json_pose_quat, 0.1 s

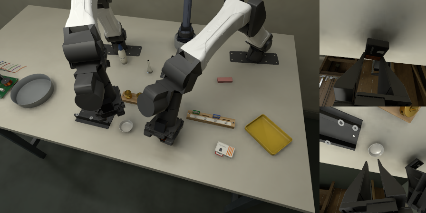R 440 -193 895, 13 12 -98, -44 90 5, 22. L 497 -21 837, 48 -13 -87, 27 96 0, 34. Camera 755 33 1420, -54 -13 -83, -15 99 -6
{"right": {"position": [0.440, -0.193, 0.895], "rotation": [0.080, -0.223, 0.970, 0.046], "gripper": 0.022}, "left": {"position": [0.497, -0.021, 0.837], "rotation": [0.254, 0.133, 0.958, -0.034], "gripper": 0.034}}

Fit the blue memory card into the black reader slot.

{"left": {"position": [0.495, -0.020, 0.857], "rotation": [0.240, 0.107, 0.963, -0.054], "gripper": 0.024}}
